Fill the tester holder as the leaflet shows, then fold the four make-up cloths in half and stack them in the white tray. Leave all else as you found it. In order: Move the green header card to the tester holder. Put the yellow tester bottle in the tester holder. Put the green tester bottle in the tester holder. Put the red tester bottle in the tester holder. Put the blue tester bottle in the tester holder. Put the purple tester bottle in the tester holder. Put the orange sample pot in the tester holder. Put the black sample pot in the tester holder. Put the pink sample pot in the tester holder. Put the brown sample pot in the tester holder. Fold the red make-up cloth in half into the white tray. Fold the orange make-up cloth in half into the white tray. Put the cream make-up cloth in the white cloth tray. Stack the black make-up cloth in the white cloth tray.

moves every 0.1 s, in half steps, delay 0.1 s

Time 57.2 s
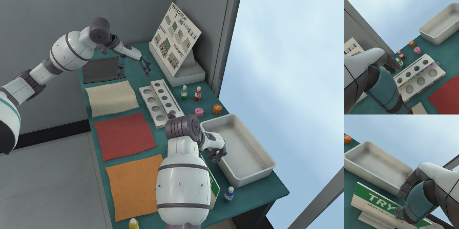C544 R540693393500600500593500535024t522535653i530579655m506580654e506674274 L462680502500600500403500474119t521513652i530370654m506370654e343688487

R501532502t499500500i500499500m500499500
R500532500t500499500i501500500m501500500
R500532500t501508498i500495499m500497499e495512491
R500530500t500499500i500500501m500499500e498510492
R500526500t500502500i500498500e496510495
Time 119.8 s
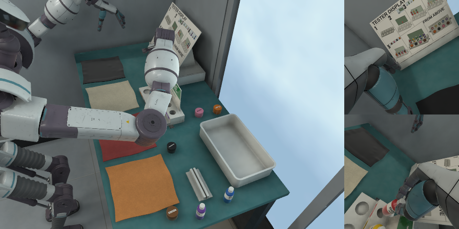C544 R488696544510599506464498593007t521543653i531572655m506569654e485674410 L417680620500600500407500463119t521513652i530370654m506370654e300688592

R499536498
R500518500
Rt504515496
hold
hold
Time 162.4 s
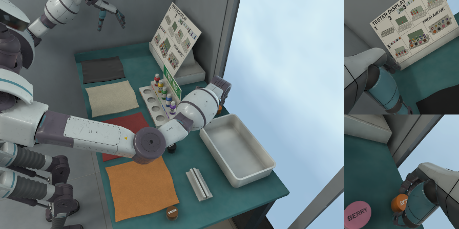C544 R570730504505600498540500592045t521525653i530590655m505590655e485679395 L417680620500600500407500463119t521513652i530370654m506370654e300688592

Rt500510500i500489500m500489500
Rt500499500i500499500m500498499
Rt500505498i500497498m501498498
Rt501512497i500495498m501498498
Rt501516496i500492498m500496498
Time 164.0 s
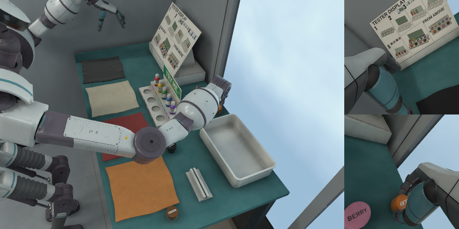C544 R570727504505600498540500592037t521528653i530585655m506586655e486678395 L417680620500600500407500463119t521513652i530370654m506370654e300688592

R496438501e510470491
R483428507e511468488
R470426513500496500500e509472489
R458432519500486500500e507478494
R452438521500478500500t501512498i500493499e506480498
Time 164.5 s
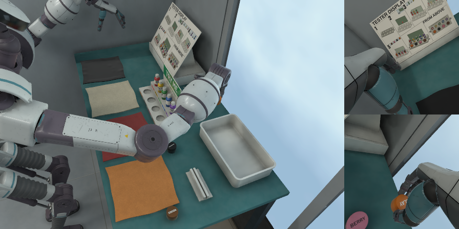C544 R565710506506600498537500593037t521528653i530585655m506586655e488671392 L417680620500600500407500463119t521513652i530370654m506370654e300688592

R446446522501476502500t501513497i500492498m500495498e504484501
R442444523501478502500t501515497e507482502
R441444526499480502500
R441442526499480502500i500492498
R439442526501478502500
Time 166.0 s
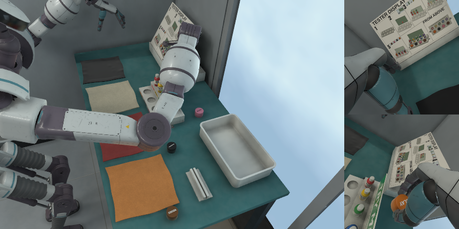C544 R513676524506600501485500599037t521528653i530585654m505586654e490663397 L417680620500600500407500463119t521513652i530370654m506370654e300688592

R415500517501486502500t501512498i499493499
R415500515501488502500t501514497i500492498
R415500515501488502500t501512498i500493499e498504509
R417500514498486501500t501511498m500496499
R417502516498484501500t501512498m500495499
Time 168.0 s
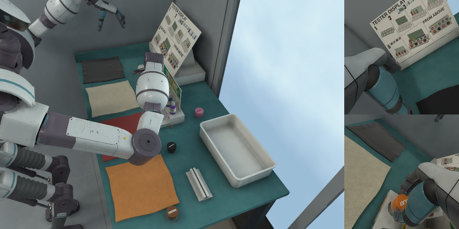C544 R473722537505600502464500593037t522528653i530586655m505586655e480690402 L417680620500600500407500463119t521513652i530370654m506370654e300688592

Re499498498
hold
hold
R500500500499500498500
R500502500
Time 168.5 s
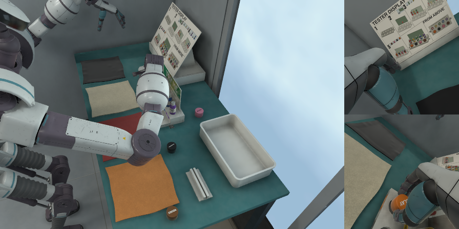C544 R474723536506600502464500593037t522528653i530586655m505586655e480690402 L417680620500600500407500463119t521513652i530370654m506370654e300688592

R500502500501500498500
R499504498
R499504498
R500504500
hold
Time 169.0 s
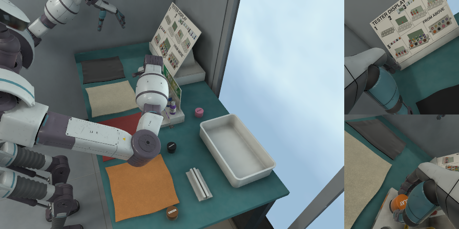C544 R474724536507600503464500593037t522528653i530586655m505586655e480690401 L417680620500600500407500463119t521513652i530370654m506370654e300688592

R500504500
R500504500
R500508500
R500508500
R500510500
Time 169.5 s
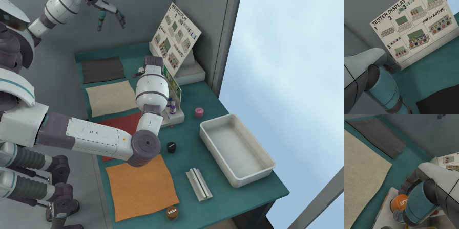C544 R474726536507600503464500593037t522528653i530586655m505586655e480691401 L417680620500600500407500463119t521513652i530370654m506370654e300688592

R500508500
R500510500
R500510500
R500510500
R500508500
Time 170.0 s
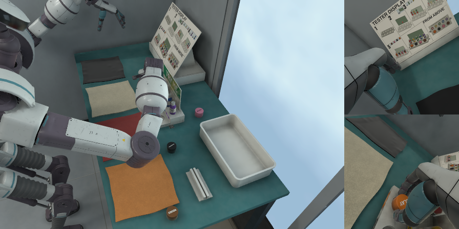C544 R474728537507600503464500593037t521528653i530586655m505586655e479692401 L417680620500600500407500463119t521513652i530370654m506370654e300688592

R500510500m501495498
R500500500t501512498i500492498
hold
R500500500
Ri499493499
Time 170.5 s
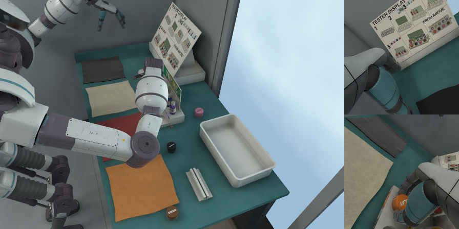C544 R474728537507600503464500593037t521528653i530585654m506586655e479692401 L417680620500600500407500463119t521513652i530370654m506370654e300688592

hold
hold
Rt500506499i500496499m500497499
Rt500499500i501500500m500499500
Rm500501500
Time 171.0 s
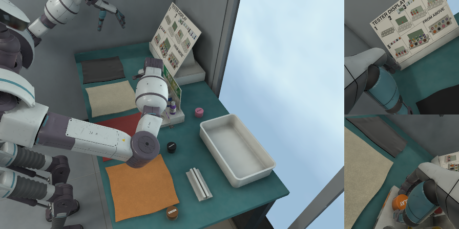C544 R474728537507600503464500593038t521527653i530586655m506586655e479692401 L417680620500600500407500463119t521513652i530370654m506370654e300688592

Ri500501500
Rt500499500i500501500m500502500
Ri500502500
Rt500495500i500506500m500505500
Rt500494500i500507500m500506500
Rt500496500
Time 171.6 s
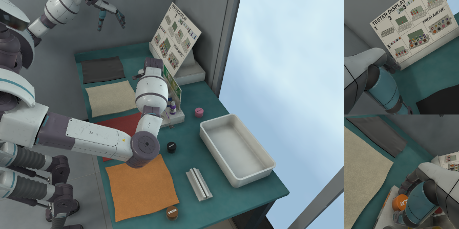C544 R474728536507600503464500593051t521521653i530593655m506593655e479692401 L417680620500600500407500463119t521513652i530370654m506370654e300688592

Rt500499500
hold
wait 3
R498488499t500498500i499503500m500503500
R495472497t500494500i499506500m500506500
R493452496t500494500i500507500m500507500
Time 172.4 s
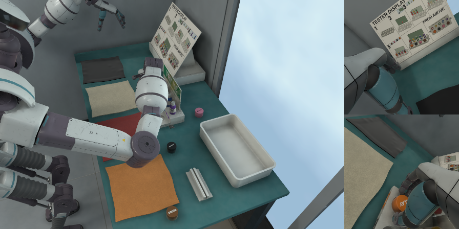C544 R473725536507600503464500593057t521520653i530597655m506597655e480691401 L417680620500600500407500463119t521513652i530370654m506370654e300688592

R491442492
R496440474
R507448454
R518468434
R523488424
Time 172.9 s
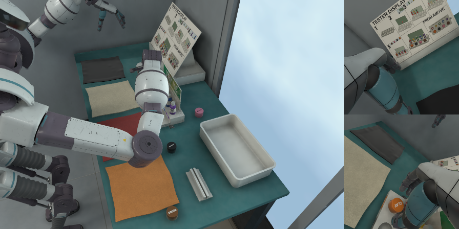C544 R474712528507600503464500593065t521516653i530601655m506601655e482686394 L417680620500600500407500463119t521513652i530370654m506370654e300688592

R527500421499502502500e502494422
R529500422
R529500422498502501500
R529500422
R529500421
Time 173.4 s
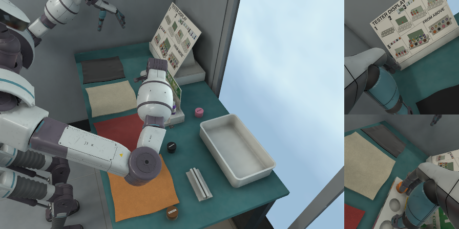C544 R481712508507600503465500594065t521515653i530601655m506601655e482685374 L417680620500600500407500463119t521513652i530370654m506370654e300689592

R529500421499502502500
R529500421
R529500422e487484429
R529502422
R527500423499502502500
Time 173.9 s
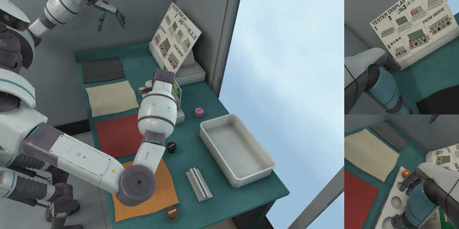C544 R489712485506600503466500594065t521515653i530601655m506601655e478683355 L417680620500600500407500463119t521513652i530370654m506370654e300689592

R529500421
R531500422498504501500
R531500422498510501500
R529502422498514501500e473478429
R531502422498516501500
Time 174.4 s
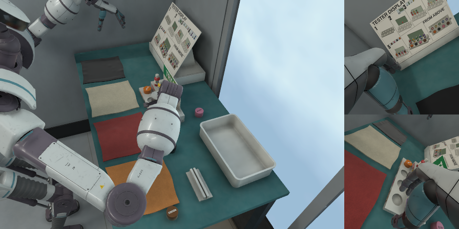C544 R496712467506600502472500596065t521515653i530601655m506601655e472679337 L417680620500600500407500463119t521513652i530370654m506370654e300689592

R531502422500516500500
R534504423500518500500
R534504423500520500500
R534502425500522500500
R531504428498522501500
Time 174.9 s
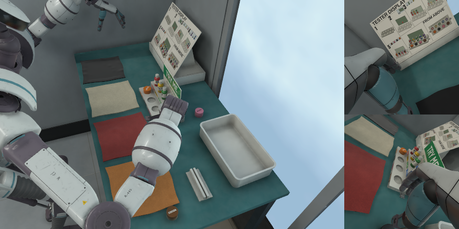C544 R504713447506600501488499599065t521515653i530601655m506601655e462674320 L417680620500600500407500463119t521513652i530370654m506370654e300689592

R527512438498516501500e469476453
R521524452500512500500e475482466
R513532473
R503532491
R500520500
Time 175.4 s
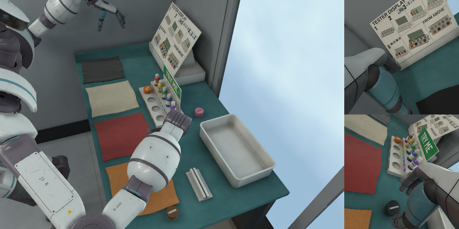C544 R509719437505600501498499600065t521515653i530601655m506601655e457671312 L417680620500600500407500463119t521513652i530370654m506370654e300688592

hold
R500500500
hold
Rt500502500i500498500m500498500
R502504499t501504500i500499500m500499499
R502508499t501508499i500496499m500497499
R500514500t500501500i500498500
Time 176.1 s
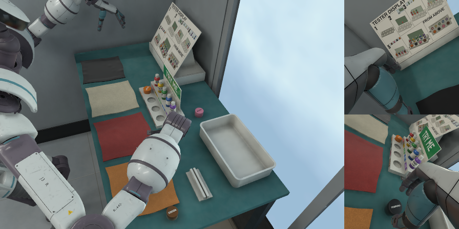C544 R509720437506600501498500600062t521518653i530600655m506600654e457672312 L417680620500600500407500463119t521513652i530370654m506370654e300688592

R498518499498500501500
R499520498
R500522500
R500524500t500499500
R498524501
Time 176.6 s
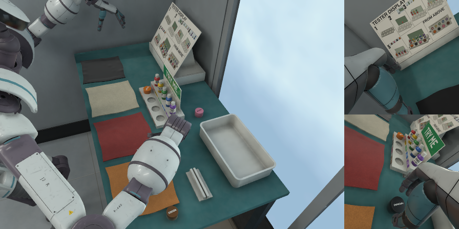C544 R509725437505600500498500600060t521518653i530598655m506598654e456674313 L417680620500600500407500463119t521513652i530370654m506370654e300688592

R500520500
R500518500
R500516500
R500512500
R500506500
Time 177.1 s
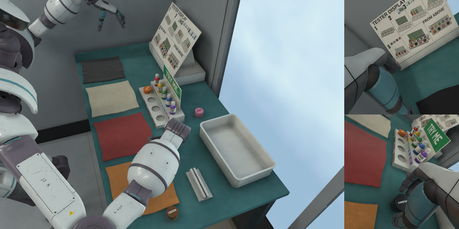C544 R509730437505600500498500600060t521518653i530598655m506598654e456675313 L417680620500600500407500463119t521513652i530370654m506370654e300688592

hold
hold
Rt500502500i500498500m500499500
Rt500505500i500494500m500495500
Rt500508500i500491500m500492500
Rt500511500i500489500m500490500
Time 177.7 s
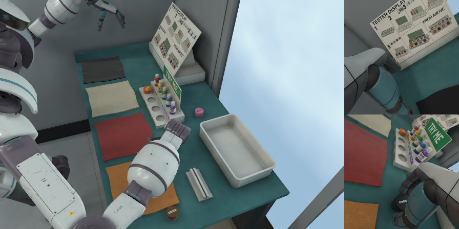C544 R509730437505600500498500600051t521522653i530593655m506594654e456675313 L417680620500600500407500463119t521513652i530370654m506370654e300688592

Rt500511500i500489500m500489500
Rt500510500i500489500m500489500
Rt500500499i500498499m500501500
Rt501505498i499495498m500502499
Rt501509498i499495498m500502499
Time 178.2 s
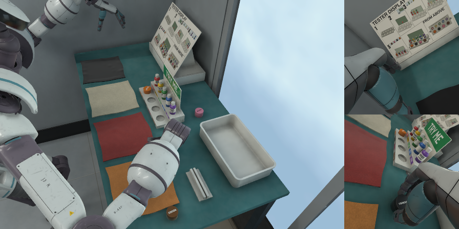C544 R509730437505600500498500600039t521527653i530586655m506587654e456675313 L417680620500600500407500463119t521513652i530370654m506370654e300688592

Rm500499499
Rt501510499i500492499m500497500
Ri500491498
Rt501510498m500497500
Rt501511498i500490498m500497499
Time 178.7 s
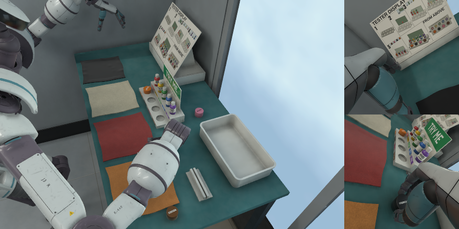C544 R509730437505600500498500600037t521528653i530586655m506586654e456675313 L417680620500600500407500463119t521513652i530370654m506370654e300688592

Rt501512498
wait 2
R500486500t501513498
R500472500
R500452500t501513497m500497499
R497440505i499490497
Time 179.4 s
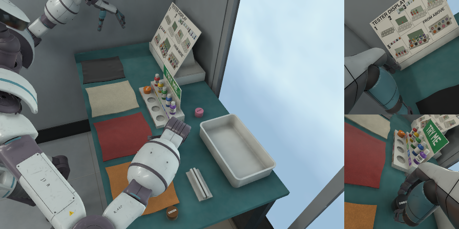C544 R509725437505600500498500600037t521528653i530586655m505586654e456674313 L417680620500600500407500463119t521513652i530370654m506370654e300688592

R494432521t501514497e517480509
R486438538500498500500i500489497
R478460559500490500500
R469482572500484500500
R467496579500482500500
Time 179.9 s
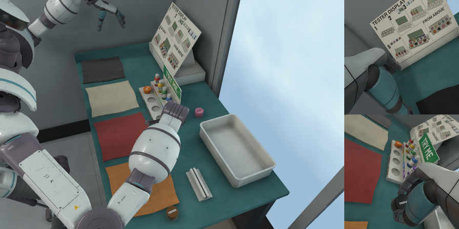C544 R504713448506600500492500600037t521528653i531585655m505586654e463673320 L417680620500600500407500463119t521513652i530370654m506370654e300688592

R469498578500484500500
R469500578500486500500e536520564
R467500579500486500500e534518565
R467500579500486500500e533518568
R467500579502486499500e529520569
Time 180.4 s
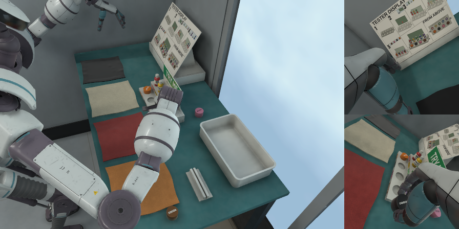C544 R496712468506600500478501598037t521528653i531585655m505586654e472679337 L417680620500600500407500463119t521513652i530370654m506370654e300688592

R469500578502486499500e527518571
R469498578502486499500e526514574
R469498578500484500500e525514578
R468500581500484500500e523514579
R470502582502488499500e521512577
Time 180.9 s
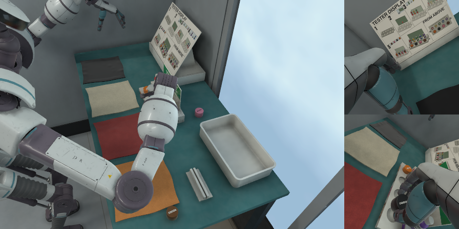C544 R487713490506600502464501593037t521528653i531585655m505586654e478683356 L417680620500600500407500463119t521513652i530370654m506370654e300688592

R474502581
R475504578
R476504580
R478506582
R482510578
